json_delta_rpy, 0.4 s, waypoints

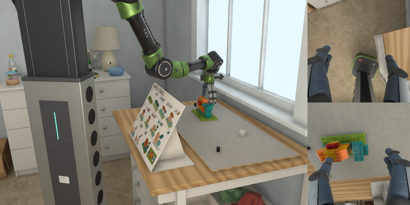R 515 -531 139, 1 0 -100, -91 -42 -1, 126, tips 0 -73 146, 12 70 147, -12 70 147. L 475 220 256, 19 10 -98, 19 -98 -6, 126, tips 0 75 145, 12 -74 147, -12 -74 147. Base. Camera -1126 -646 634, 92 24 -30, 24 -97 -4

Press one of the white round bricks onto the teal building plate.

{"right": {"position": {"x": -9.3, "y": -8.9, "z": 6.0}, "rotation": {"roll": -0.3, "pitch": 0.4, "yaw": -1.0}, "grip": 0.86, "thumb": {"thumb_x": 0.0, "thumb_y": 11.6, "thumb_z": -0.4}, "index": {"index_x": 0.0, "index_y": -8.5, "index_z": -0.8}, "middle": {"middle_x": 0.0, "middle_y": -7.8, "middle_z": -0.8}}, "left": {"position": {"x": -0.1, "y": 0.0, "z": 0.0}}, "base": {"forward": -0.1, "left": -0.1, "turn_left": 0.0}}
